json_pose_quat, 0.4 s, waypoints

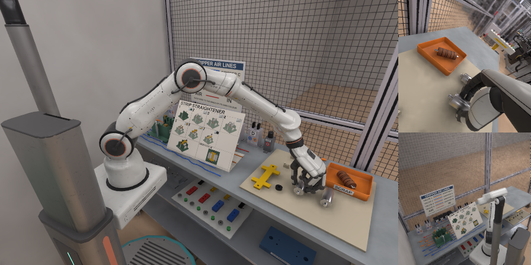R 378 -663 42, 1 11 -99, -19 -98 -11, 31, tips 21 40 176, 34 92 178, 9 92 178, -14 58 83, -31 58 75. Base. Camera -408 -561 640, 80 39 -45, 43 -90 -2
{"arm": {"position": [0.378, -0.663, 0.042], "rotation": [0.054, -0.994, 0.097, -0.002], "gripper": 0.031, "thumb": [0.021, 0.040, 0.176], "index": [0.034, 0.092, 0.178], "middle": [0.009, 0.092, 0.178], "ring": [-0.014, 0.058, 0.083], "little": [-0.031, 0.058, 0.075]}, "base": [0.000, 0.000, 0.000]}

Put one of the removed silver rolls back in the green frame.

{"arm": {"position": [0.369, -0.622, 0.105], "rotation": [0.053, -0.994, 0.098, -0.004], "gripper": 0.016, "thumb": [0.026, 0.085, 0.158], "index": [0.030, 0.067, 0.169], "middle": [0.008, 0.069, 0.167], "ring": [-0.014, 0.059, 0.080], "little": [-0.031, 0.059, 0.072]}}
